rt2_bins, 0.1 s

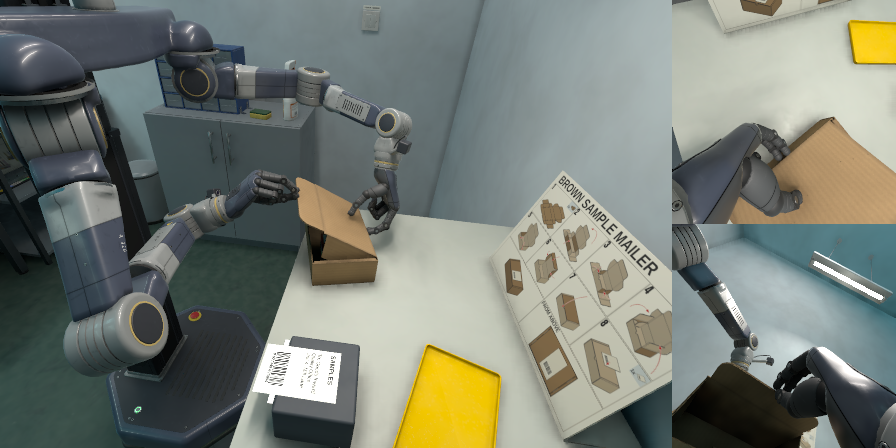R 375 -5 963, 94 25 -24, 24 6 97, 0, tips 16 45 123, 24 56 126, 6 52 125, -10 40 65, -21 39 59. L 535 45 882, -63 -41 -66, -74 6 67, 49, tips 15 -10 124, 23 -75 125, 6 -75 124, -10 -40 66, -22 -39 59. Base. Camera 527 -619 1319, -7 82 -56, 99 13 6

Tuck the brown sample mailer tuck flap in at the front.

0 128 128 129 128 128 128 255 128 128 128 129 127 128 128 128 128 128 128 128 128 128 128 128 128 128 128 128 128 128 128 128 128 128 128 128 128 128 128 128 128 128 128 128 128 128 128 128
